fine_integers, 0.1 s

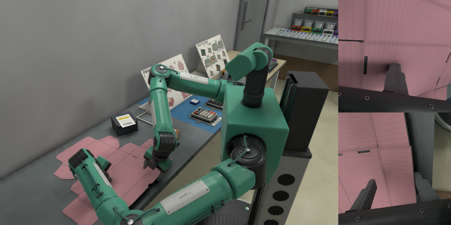R 428 114 35, 31 -14 -94, -86 38 -34, 70. L 611 170 15, -20 -44 -88, -36 -80 48, 0. Base. Camera 215 869 812, 15 -84 -52, -98 -18 0
42809,11384,3541,-16001,24452,-4371,7005,61111,17012,1494,25860,-5596,-1395,0,0,0,0

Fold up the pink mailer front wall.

43806,11065,5561,-16023,24456,-4365,7000,61052,17033,-95,25997,-5567,-1445,0,-5,4,-3
